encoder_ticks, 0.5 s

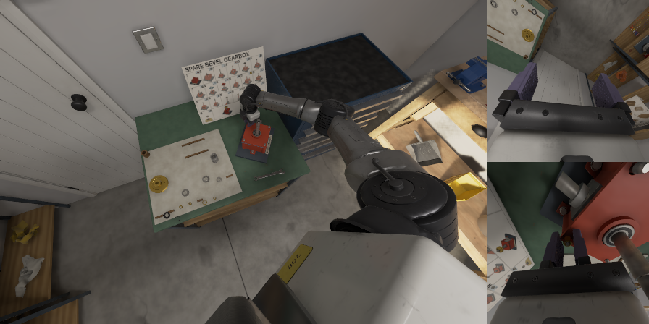R joints 40 48 -51 76 -120 81 122, 537 -419 929, 0 0 -100, -97 22 0, 20. L joints -23 135 28 92 130 -87 21, 486 395 1432, 0 0 -100, 0 100 0, 94. Torso joints 583. Base. Head -45 68. Camera 200 -40 1627, 26 -26 -93, -71 -71 0
2501,2596,1473,2916,684,2972,3437,20,1785,3583,2371,3091,3533,1060,2286,94,583,0,0,2048,1537,2822

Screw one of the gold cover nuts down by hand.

2546,2618,1388,2916,730,2936,2785,20,1785,3584,2371,3091,3533,1060,2286,94,583,0,0,2048,1537,2822
